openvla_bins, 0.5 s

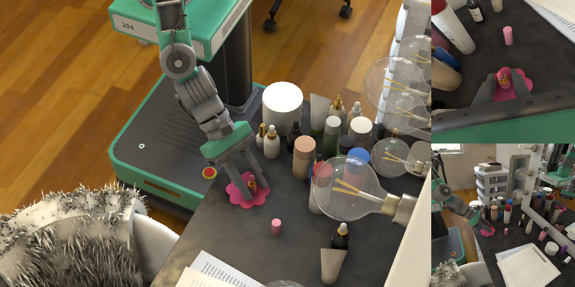R 86 100 1440, 49 84 23, -77 54 -34, 33. Camera 1241, -6 -59 -80

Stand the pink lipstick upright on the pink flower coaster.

127 124 122 128 128 128 106
